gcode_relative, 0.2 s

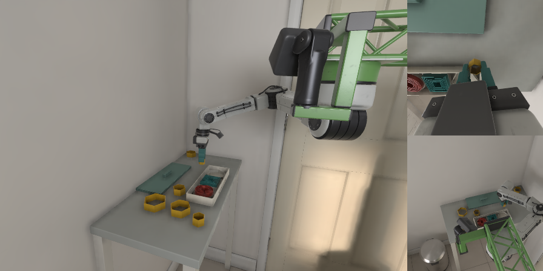R 803 -254 71, 0 0 -100, 18 -98 0, 28. Camera 509 640 434, 30 -92 -25, -95 -32 4

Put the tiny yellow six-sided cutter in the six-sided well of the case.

G91 G1 X-28.0 Y12.0 Z13.5 A-0.1 B-0.1 C5.5 S24.6
